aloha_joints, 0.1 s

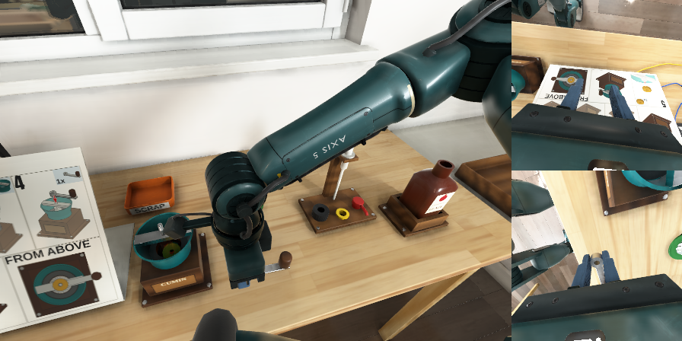R joints 110 14 -115 120 -81 64 3, 310 -14 98, -1 0 -100, 99 12 -1, 21. L joints 114 96 -95 131 -80 106 -144, 282 386 209, 0 0 -100, 0 100 0, 48. Torso joints 384. Base. Head -8 41. Camera 113 -12 500, 75 -10 -66, -14 -99 0
[1.991, 1.681, -1.660, 2.282, -1.389, 1.846, -2.514, 0.44, 1.919, 0.240, -1.999, 2.095, -1.421, 1.110, 0.055, 0.19, 0.384, 0.000, 0.000, 0.000, -0.137, 0.715]

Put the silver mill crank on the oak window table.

[1.990, 1.681, -1.660, 2.282, -1.390, 1.846, -2.514, 0.44, 1.842, 0.251, -2.101, 2.133, -1.575, 1.041, 0.122, 0.00, 0.384, 0.000, 0.000, 0.000, -0.137, 0.715]
